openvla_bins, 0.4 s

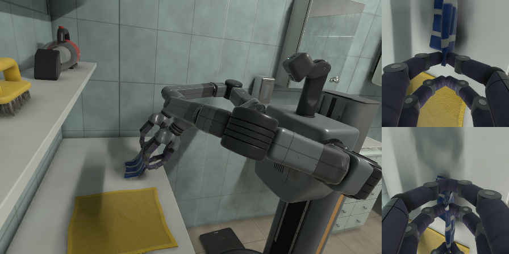R -228 83 1088, -60 79 13, 74 48 46, 0, tips 22 -5 177, 22 7 177, -22 11 176, -22 -8 177. L -181 153 955, -62 75 21, 73 46 50, 0, tips 22 7 175, 22 -11 176, -22 -5 177, -22 7 177. Camera 1445, 11 -93 -35

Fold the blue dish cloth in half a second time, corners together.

114 105 109 143 147 85 0 128 128 128 128 128 128 128 128 128 128 128 128 113 113 114 160 154 94 0 128 128 128 128 128 128 128 128 128 128 128 128
